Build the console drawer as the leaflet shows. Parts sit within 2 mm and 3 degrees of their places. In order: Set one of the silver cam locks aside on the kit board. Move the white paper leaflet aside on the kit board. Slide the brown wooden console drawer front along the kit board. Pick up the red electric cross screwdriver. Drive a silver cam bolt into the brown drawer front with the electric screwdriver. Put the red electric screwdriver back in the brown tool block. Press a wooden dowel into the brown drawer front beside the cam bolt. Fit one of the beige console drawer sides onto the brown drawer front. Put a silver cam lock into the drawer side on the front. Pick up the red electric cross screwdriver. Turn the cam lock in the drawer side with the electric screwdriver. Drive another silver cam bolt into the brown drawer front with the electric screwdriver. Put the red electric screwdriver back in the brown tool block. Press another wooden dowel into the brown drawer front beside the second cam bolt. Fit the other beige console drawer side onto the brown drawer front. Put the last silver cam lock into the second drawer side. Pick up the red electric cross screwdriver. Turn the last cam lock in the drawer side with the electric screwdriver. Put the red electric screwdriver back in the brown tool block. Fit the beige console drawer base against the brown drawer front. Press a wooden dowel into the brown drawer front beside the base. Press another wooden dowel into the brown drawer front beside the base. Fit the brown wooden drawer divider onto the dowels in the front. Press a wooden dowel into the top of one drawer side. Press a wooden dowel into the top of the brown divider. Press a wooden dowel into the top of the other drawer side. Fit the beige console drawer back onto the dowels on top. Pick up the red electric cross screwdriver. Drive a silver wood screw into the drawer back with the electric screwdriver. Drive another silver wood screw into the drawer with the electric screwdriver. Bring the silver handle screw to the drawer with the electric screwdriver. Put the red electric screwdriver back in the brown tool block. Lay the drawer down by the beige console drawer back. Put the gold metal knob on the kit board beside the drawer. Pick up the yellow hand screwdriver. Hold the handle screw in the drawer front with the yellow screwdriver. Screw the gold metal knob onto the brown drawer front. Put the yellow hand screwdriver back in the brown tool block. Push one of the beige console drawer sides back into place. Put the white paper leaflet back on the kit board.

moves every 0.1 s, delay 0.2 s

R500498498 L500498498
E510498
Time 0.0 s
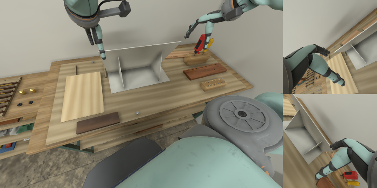C555 R557552357500600500449500586081t513490603i518589604m503590605e614518278 L464552333500600500551500414081t513510603i518411604m503410605e419502262 E469550

E534494
L499499499 E568489
E599484
E620480
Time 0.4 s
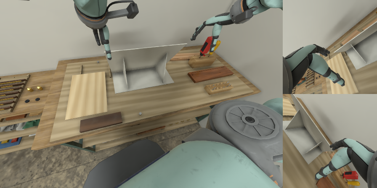C554 R572552348500600500460500592081t513490603i518589604m503590605e618518264 L476552336500600500540500408081t513510603i518411604m503410605e424502272 E476548

E624479
E610481
E582486
hold
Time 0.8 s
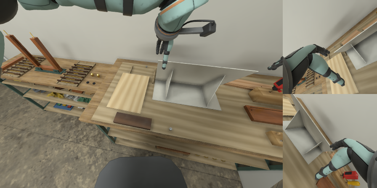C550 R615553303500600500504500600081t513490603i518589604m503590605e619519207 L523553334500600500496500400081t513510603i518411604m503410605e448503299 E502544

hold
hold
hold
hold
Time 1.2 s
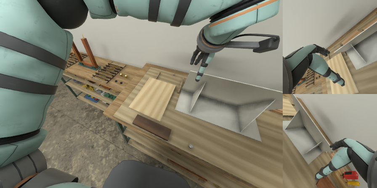C548 R627554276500600500525500597081t513490603i518589604m503590605e611519181 L545553326500600500475500403081t513510603i518411604m503410605e463504308 E515542

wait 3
L499500497498500498500
L499503493494499496500
L500507488489497494500e496505505
L501510483484496491500e495506506
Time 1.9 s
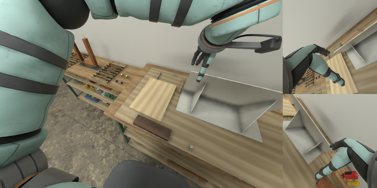C548 R627554276500600500526500597081t513490603i518589604m503590605e611519181 L545554325501600499474499403081t513510603i518411604m503410605e463504309 E515542

L502510477479494488500e491511510
L503509472473491486500e489515513
L504505468467489485500e486517514
L503499465462486484500e483520515
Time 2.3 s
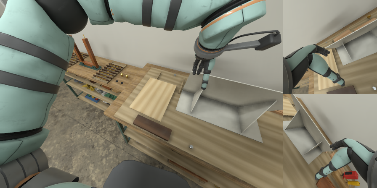C548 R627554276500600500525500597081t513490603i518589604m503590605e611519181 L547558317515596476479480404081t513510603i518411604m503410605e460507312 E515542

L503491464457482483500e480522515
L503480466452478484500e478523514
L502467472446476484500e476524513
L502455483442473484500e473526512
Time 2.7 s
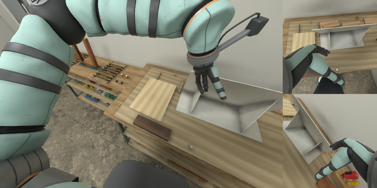C548 R627554276500600500525500597081t513490603i518589604m503590605e611519181 L550556299549556434489428431081t513510603i518411604m503410605e450517319 E515542

L500444497437470486500e470524509
L496438515433469487500e468522507
L490435535430467487500e466521504
L482439554427467487500e465519501
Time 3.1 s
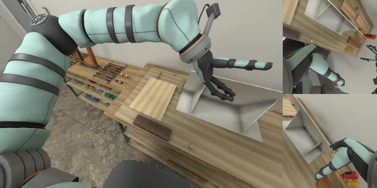C548 R627553275500600500526500597081t513490603i518589604m503590605e611519181 L553533295582482446483402507081t513510603i518411604m503410605e437526323 E515542

L473449568424468487500e466519499
L463465577423469486500
L453483580423469485500
R499498500 L445501576424470484500
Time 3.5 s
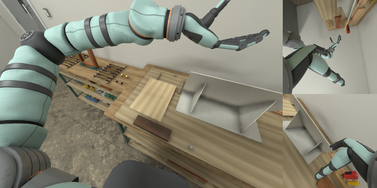C548 R627554276500600500525500597081t513490603i518589604m503590605e611519181 L546511319584451522452449571081t513510603i518411604m503410605e426532323 E515542

L439519567426470483500
L435533554430470482500
L434542539435469483500
L435547524441468485500e474504486
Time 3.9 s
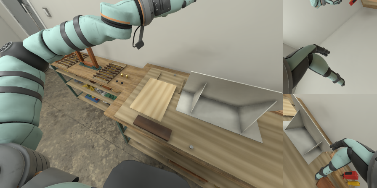C548 R628554276500600500525500597081t513490603i518589604m503590605e611519181 L523512354551505586421542544081t513510603i518411604m503410605e411536319 E515542

L436549510447468487500e477506486
L439547499453468490500e477503485
L443541489459469493500e480499485
L447536483465471496500e483499486
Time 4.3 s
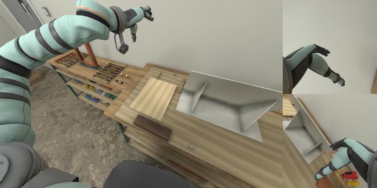C548 R628554276500600500525500597081t513490603i518589604m503590605e611519181 L494535365523571567435562456081t513510603i518411604m503410605e399539312 E515542

L452529480471473499500e486499488
L458523478476476501500e488500490
L464518479481480502500e490500490
L469513481485483503500e491499491
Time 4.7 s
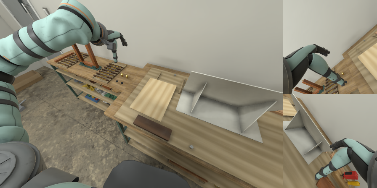C548 R628554276500600500525500597081t513490603i518589604m503590605e611519181 L471552358509596527469529409081t513510603i518411604m503410605e391539306 E515542

L475509484488486503500e494497493
L480506487491490503500e495497494
L486503490494493502500e496500496
L492500494497496501500
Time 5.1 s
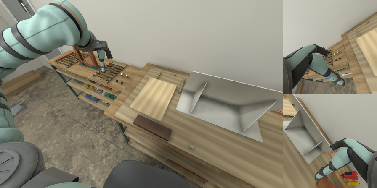C548 R628553276500600500526500597081t513490603i518589604m503590605e611519181 L456559348502600504496504400081t513510603i518411604m503410605e386538300 E515542

hold
hold
hold
hold
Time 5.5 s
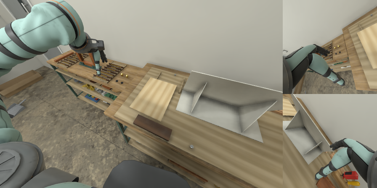C548 R628553276500600500526500597081t513490603i518589604m503590605e611519181 L454560346500600500501500400081t513510603i518411604m503410605e385538300 E515542

L499499499
hold
B500500497
B501502487
B503504473
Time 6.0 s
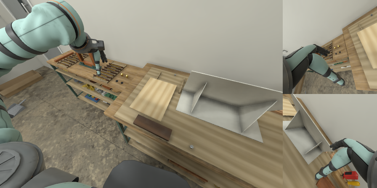C548 R628553276500600500526500597081t513490603i518589604m503590605e611519181 L454560346500600500501500400081t513510603i518411604m503410605e386538300 E515542

B504506460
B505507449
B506508439
B507509432
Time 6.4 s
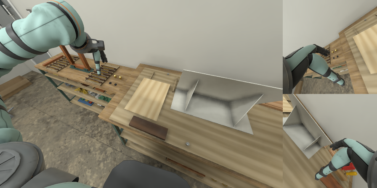C548 R628554276500600500526500597081t513490603i518589604m503590605e612519183 L454560346500600500501500400081t513510603i518411604m503410605e384538298 E515542

B507510428
B507510428
B507510429
B506509433
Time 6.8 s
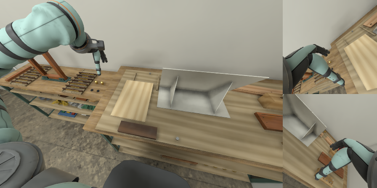C548 R628553276500600500526500597081t513490603i518589604m503590605e613519184 L454560346500600500501500400081t513510603i518411604m503410605e384538296 E515542

B505508440
B505507451
B504506463
B502504476
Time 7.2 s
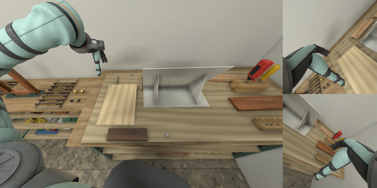C548 R628553276500600500526500597081t513490603i518589604m503590605e613519183 L454560346500600500501500400081t513510603i518411604m503410605e384538297 E515542

B501501489
hold
hold
hold
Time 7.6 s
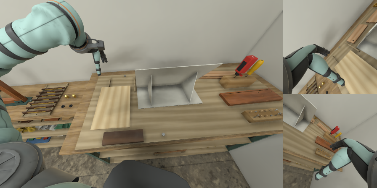C548 R628553276500600500526500597081t513490603i518589604m503590605e612519181 L454560346500600500501500400081t513510603i518411604m503410605e386538300 E515542

hold
hold
R499501500 L499501500
R500508500e492495502 L500508500e499498497
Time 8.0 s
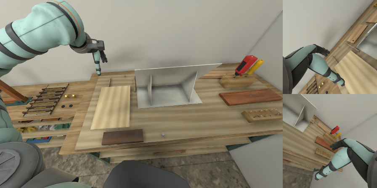C548 R628553276500600500526500597081t513490603i518589604m503590605e611519181 L454560346500600500501500400081t513510603i518411604m503410605e385538300 E515542

R500516500e485496504 L500517500e498501496
R499522500499500500500e485504505 L499522500499500500500e498509497
R499521500e487510504 L499522500e498514499
R499517499e488513502 L499517499e498516500
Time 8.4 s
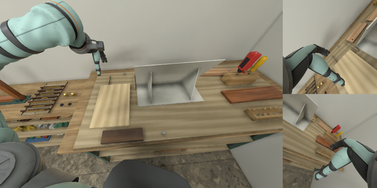C549 R627554274500600499526501597081t513490603i518589604m503590605e608513180 L453561344500600500501500400081t513510603i518411604m503410605e384533297 E515542

R499509497501500500500e490511501 L499508497501500500500e499511499
R499501496e494504499 L499499496
R499497496e498499499
Re501498501
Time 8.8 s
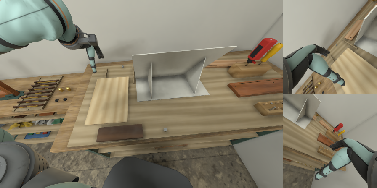C552 R625551268500600500525500597081t513490603i518589604m503590605e600508175 L451557338500600500501500400081t513510603i518411604m503410605e382529290 E515542

hold
hold
L508508507501501496500t500497501i500503501m500504500
L517517513502502493500t500495501i500505501m500505500
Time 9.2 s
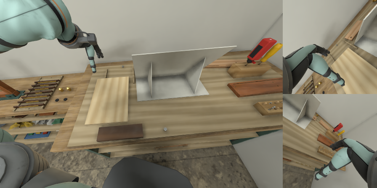C551 R626551268500600500525500597081t513490603i518589604m503590605e600508175 L452557339500600500501500400081t513510603i518411604m503410605e382529291 E515542

L522526517502502492500m500505500
L524534518503502491500t500495500i500505500m500505500
L522540516503502491500t500494501i500503501m500502500
L519544513502502492500t500478501i500514501m500507500
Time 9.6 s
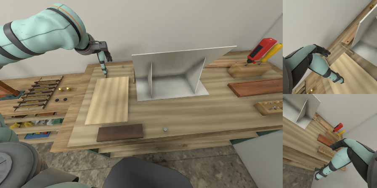C551 R626551268500600500525500597081t513490603i518589604m503590605e600508175 L460567345510600502498502400077t513506604i518416605m503415605e384534295 E515542

L516546511502502494500t500495501i500503500m500502500
L514546510502501494500t501481500i500512500m500507500
L513544508502501495500t500510499i500494499m500499500
L511540506502501497500
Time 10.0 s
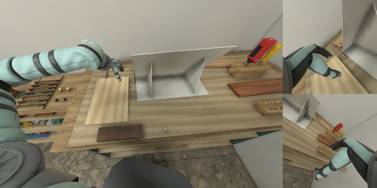C551 R625551268500600500525500597081t513490603i518589604m503590605e600508175 L468586351520598504496505400058t513493606i518425606m504420605e387546301 E515542

L510535504501500498500
L509530501
L507524500
L505517499
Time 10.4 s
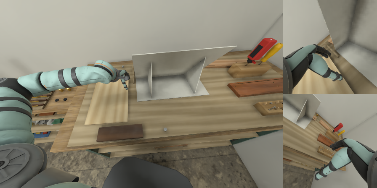C551 R625551268500600500525500597081t513490603i518589604m503590605e600508175 L473603354524597505495506400068t513501605i518420606m503420605e390559303 E515542

L502508499
hold
hold
hold
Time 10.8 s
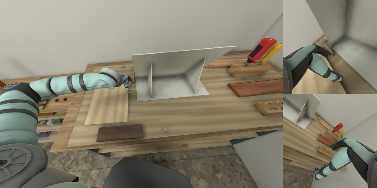C551 R625551268500600500525500597081t513490603i518589604m503590605e600508175 L475610354524597505496507400069t513502605i518420605m503420605e392565304 E515542

hold
hold
L499498499
L499497499
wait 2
L500499499
hold
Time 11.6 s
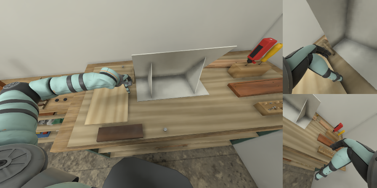C551 R625551268500600500525500597081t513490603i518589604m503590605e600508175 L475610354524597505496507400069t513502605i518420605m503420605e392565304 E515542

L499502499
L499505499
L499510499500501500500
L499512499
L499510499
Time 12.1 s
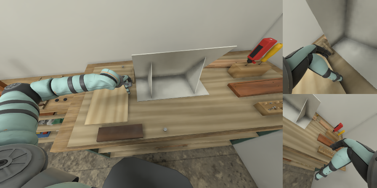C551 R625551268500600500525500597081t513490603i518589604m503590605e600508175 L475612354524597505495507400069t513502605i518420605m503420605e392565304 E515542

L499506500
L495502499
L489500498500499500500
L480500499501497500500
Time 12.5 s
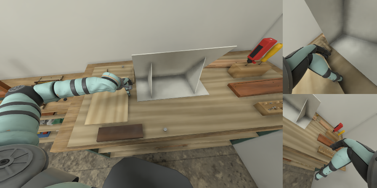C551 R625551268500600500525500597081t513490603i518589604m503590605e600508175 L475616354524597505495506400070t514502605i518420605m503420605e392568303 E515542

L472500499501496500500t497500499
L468500498500496500500t495500499
L467500497500496500500t494500499
L467499496500495500500t493500500
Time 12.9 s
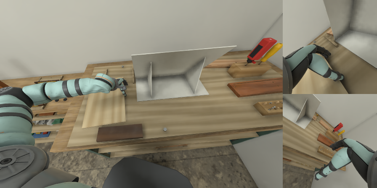C551 R625551268500600500525500597081t513490603i518589604m503590605e600508175 L464616353524597506500506400069t516502604i518420605m504419605e385564298 E515542

L468499496500495500500
L468499496501496500500t493501500
L468500495501496501500
L468500494500496501500
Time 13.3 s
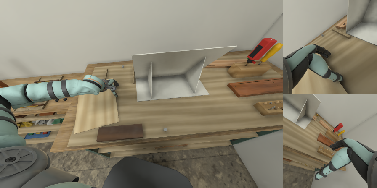C551 R625551268500600500525500597081t513490603i518589604m503590605e600508175 L452616352524597508506506400070t514502605i518420605m504419605e380559292 E515542

L468500494500496500500t494500499
L469500494500496500500
L472500494500496500500
L479500495501497501500
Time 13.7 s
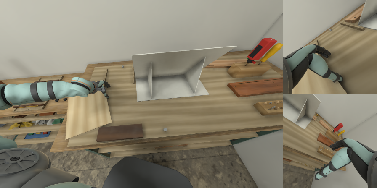C551 R625551268500600500525500597081t513490603i518589604m503590605e600508175 L439616350524597509513506401070t513502605i518420605m504419605e374551284 E515542

L486500496
hold
L497500499500500500500
hold
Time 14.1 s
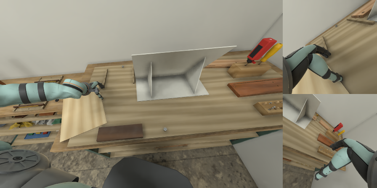C551 R626551268500600500525500597081t513490603i518589604m503590605e600508176 L432616349523597511517507402070t513502604i518420605m504419605e372544279 E515542

hold
L500493499t495499500
L501485499
L502479499t498500500
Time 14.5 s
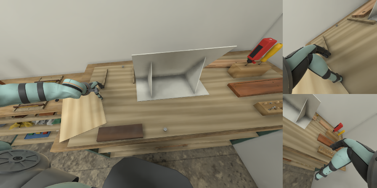C551 R626551268500600500525500597081t513490603i518589604m503590605e600508175 L432616349523597510517506402070t512502604i518420605m504419605e372544279 E515542

L502478500t503500500
L502486499t504500500
hold
Lt502500500
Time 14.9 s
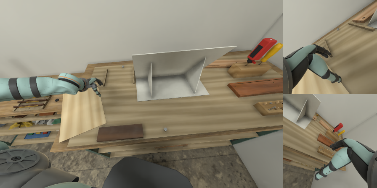C551 R626551268500600500525500597081t513490603i518589604m503590605e600508175 L433608349523597510517507402069t510502604i518420605m504419605e372539278 E515542

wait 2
Lt500501500i499498500m500505499
Lt501504500i498495499m500522493
Lt500507500i496493499m501539475
Lt500507499i496493498m501537462
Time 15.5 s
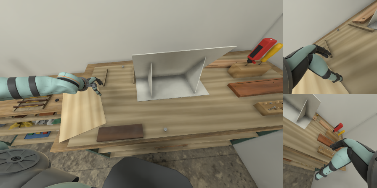C551 R626551268500600500525500597081t513490603i518589604m503590605e600508175 L433608349523597510517507402069t512502604i518419605m504420605e372539278 E515542

Lt500505499i497496499m502521469
hold
Lm500502494
Lm500501495
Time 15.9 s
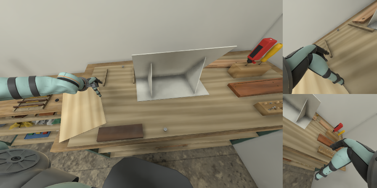C551 R626551268500600500525500597081t513490603i518589604m503590605e600508175 L433608349523597510517507402059t512509603i513412604m505463568e372539278 E515542

Lt500499500i500501500m500500496
L502498507500502502500t500491500i500506502
L507497519500505505500t500487496i500511497
L511497531501508508500t500485489i500515490e509523525
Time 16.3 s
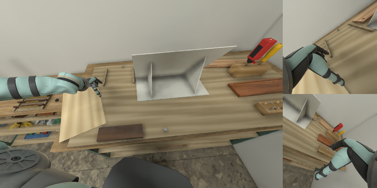C551 R626551268500600500525500597081t513490603i518589604m503590605e600508175 L433608349523597510517507402060t512510603i513412604m505464563e372539278 E515542

L514497541501510510500t500488487i500512487
L516497545501512511500t500490490i500509489
L516496546501512511500t501489495i501509495
L516496545501512512500t501490498i501510498
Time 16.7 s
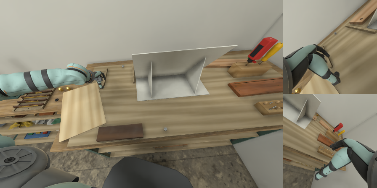C552 R625550268500600500525500597081t513490603i518589604m503590605e600508175 L437607362513599509504508400035t513493595i513429597m505463562e376548287 E515542

L517496546502512512500t500495499i500502499
L517497546502512512500t501487497i501510496m500500498
L516497546502512512500t500501500i500503500m501500500
L516497546502512512500t500502501m500500501
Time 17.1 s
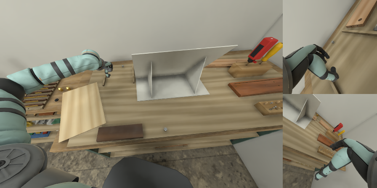C552 R625550268500600500525500597081t513490603i518589604m503590605e600508175 L445606385496600508482507402019t513482590i514438591m505463562e393559306 E515542

L516497546502512512500t500503501i500501501m500500501
L515498544502512511500t501490497i502512496m500500498
L513501540502511510500t501499500i500499500m500501500
L509508527501507507500t500501501m500500501
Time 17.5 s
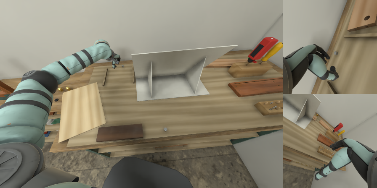C552 R625550268500600500525500597081t513490603i518589604m503590605e600507175 L451605403482598510465503406016t513481590i514442591m505463562e409561315 E515542

L504515512501503504500
L499513503
L497506499
hold
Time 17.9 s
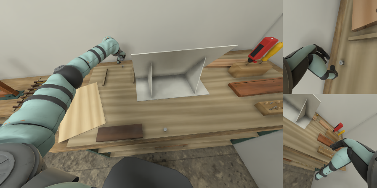C552 R625551268500600500525500597081t513490603i518589604m503590605e599507174 L455609415473595513454499411014t514479590i514442591m505464562e427562321 E515542

hold
L500500499
L500506499e507500500
L500511499
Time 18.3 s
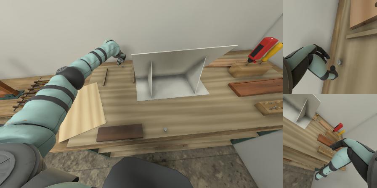C552 R625550268500600500525500597081t513490603i518589604m503590605e600508174 L455611415473595514454500411015t514480591i514441591m505463563e428563321 E515542

L500511499
L500511499
L499510499
L499509498
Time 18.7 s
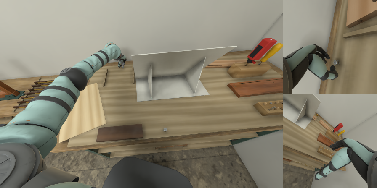C551 R625551268500600500525500597081t513490603i518589604m503590605e600508175 L455616416473595514454500411015t514480591i514441591m505463563e430565321 E515542

L499505498
L499500498
Li500500501
Li500501501
